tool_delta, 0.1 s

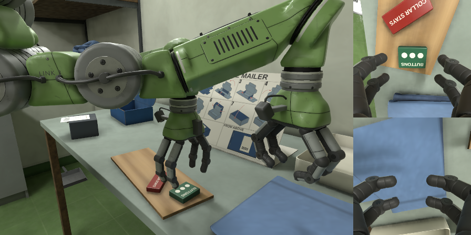R 198 211 381, 0 100 0, -50 0 87, 40, tips 19 -28 130, 18 28 131, -18 28 131, -18 -28 131. L 12 271 496, 0 100 0, 72 0 70, 78, tips 18 47 147, 18 -47 147, -18 -47 146, -18 47 147. Base. Camera 1141, -1 27 96, 100 2 0

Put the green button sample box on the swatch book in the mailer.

R499501499500500500501t500500500i500500500m500500500r500500500 L499498524500500500500t500499500i500500500m500500500r500500500 B500500500
